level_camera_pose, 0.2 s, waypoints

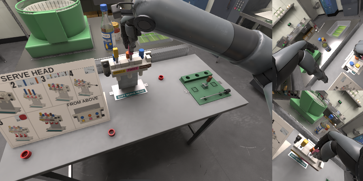R -22 247 424, -1 100 1, -42 -1 91, 10, tips 17 33 124, 25 60 125, 6 59 125, -13 42 57. L -194 68 449, 0 100 0, 0 0 -100, 96, tips 17 13 122, 29 -106 123, 6 -107 125, -18 -107 121. Base. Head 0 50. Camera 552, 0 76 65, 100 0 0
R494562356499600501458499591010t500500500i500500500m500500500r500500500 L452517362500600500500500400096t500500500i500500500m500500500r500500500 B500500500 E500500

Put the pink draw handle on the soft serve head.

R495562356499600501458499591012t500499500i500501500m500501500r500499500
